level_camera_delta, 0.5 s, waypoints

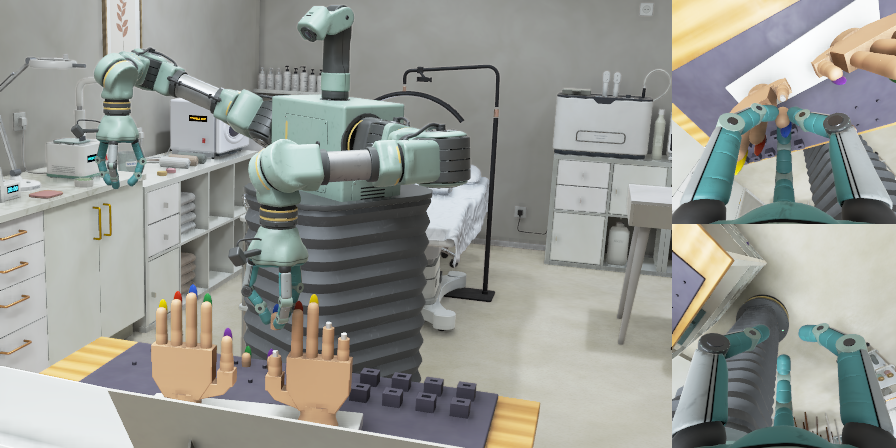R -480 347 1945, 0 100 0, -1 0 100, 39, tips 0 -28 146, 24 14 146, -24 14 147. L -80 446 1317, 0 100 0, -99 -1 16, 13, tips 0 13 146, 14 -8 146, -13 -7 146. Base. Camera 653, 1 22 98, 100 -4 0

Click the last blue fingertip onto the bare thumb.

R500500500500500500500t500501500i500500500m500500500 L501513497499500500487t500485492i479512486m518511488 B500500500
